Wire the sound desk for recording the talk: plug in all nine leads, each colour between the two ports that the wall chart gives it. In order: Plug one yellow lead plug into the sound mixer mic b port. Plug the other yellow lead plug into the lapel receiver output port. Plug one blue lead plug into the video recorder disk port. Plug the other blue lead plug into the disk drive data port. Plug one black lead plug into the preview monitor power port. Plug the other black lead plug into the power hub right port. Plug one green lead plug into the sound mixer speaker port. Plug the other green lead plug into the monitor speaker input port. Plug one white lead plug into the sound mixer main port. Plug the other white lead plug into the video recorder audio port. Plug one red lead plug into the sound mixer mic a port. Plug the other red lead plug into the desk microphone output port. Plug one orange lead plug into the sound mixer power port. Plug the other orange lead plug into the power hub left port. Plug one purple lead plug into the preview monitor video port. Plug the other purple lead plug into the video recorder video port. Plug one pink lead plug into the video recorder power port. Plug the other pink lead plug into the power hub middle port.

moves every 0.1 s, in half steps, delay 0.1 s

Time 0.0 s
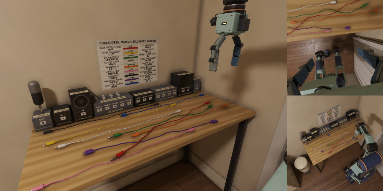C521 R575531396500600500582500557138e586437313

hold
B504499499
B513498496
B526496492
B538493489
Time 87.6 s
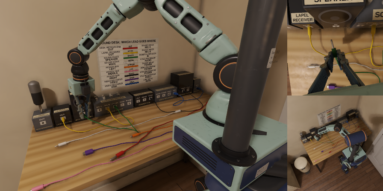C521 R425587420489598513578501562014e504469396

R483522520502526501500e476530503
R489530522502522501500e480530508
R495532523500516500500e482528509
R495522522500508500500
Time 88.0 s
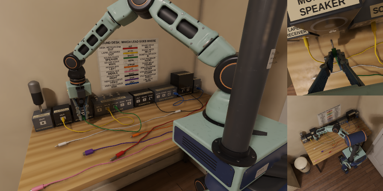C521 R422593425492598515588500548014e499476397

R498510514
hold
hold
R500500500
R500500500500502500500
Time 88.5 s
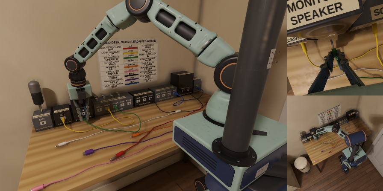C521 R422595427492598516588500547014e499477398

hold
hold
R499502508502500501500
R498504518505500504500
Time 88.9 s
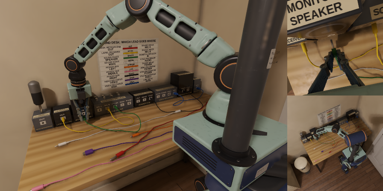C521 R422595427492598516589500546014e499477398

R496504520
R494500519
R491500520
R488500524
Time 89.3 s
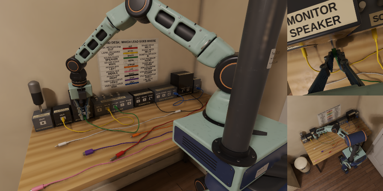C521 R421595432490598518589500546014e498479399

R489498522
R489498522
R489496522
R486496525
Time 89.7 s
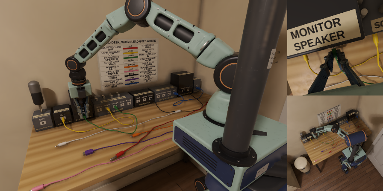C521 R420595434492598516589500546014e497482401

R484496530
R483496532
hold
hold
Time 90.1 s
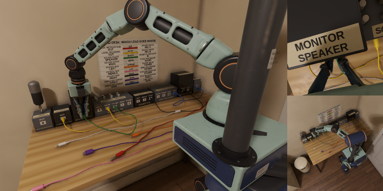C521 R418595437492598516589500546014e497484403

R498500506
R504502495
R504502493
hold
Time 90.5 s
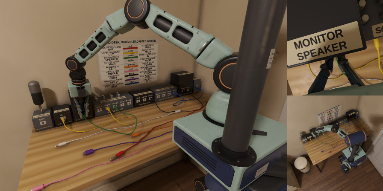C521 R418595436490598518589501546014e497482402

hold
R503500497501500498510
R503498497
R505480491
R504460487500498500500
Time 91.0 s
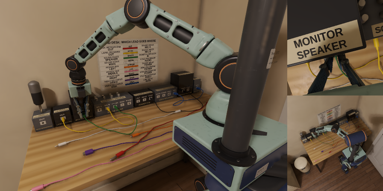C521 R419595436491598518589500546024e498481401

R502452475500486500500
R498458466498474499500
R493472462498466499500
R492488466499464497500
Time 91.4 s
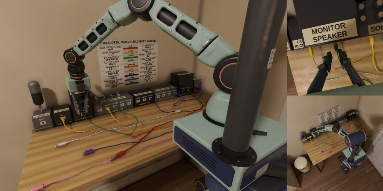C521 R419585430488598516581500558024e502474399

R491498468499462497500
R490500467498462499500
R492500466498462499500
R492502466498462499500
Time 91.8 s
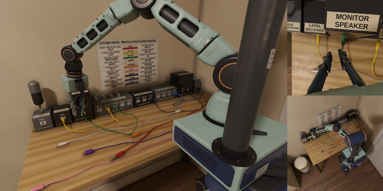C521 R417584423486598511562500579024e503474400

R490502465500464500500
R491502463500464500500
R493502462498462499500
R493502464498462499500
